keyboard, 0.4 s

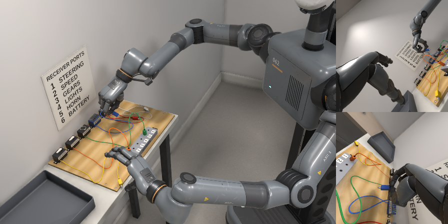R -259 819 1043, -27 96 3, -65 -15 -75, 0, tips 18 39 108, 24 51 110, 6 44 67, -13 42 60. L -172 778 709, -75 50 44, 24 82 -52, 96, tips 17 13 122, 29 -106 123, 6 -107 125, -18 -107 121. Camera 929, -3 62 78, 100 5 0

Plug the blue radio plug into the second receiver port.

R> d43 r42 s41 i4 q1 j17 thumb 1 3 -2 index 0 -2 -2 middle 0 0 -2 ring 0 1 -2
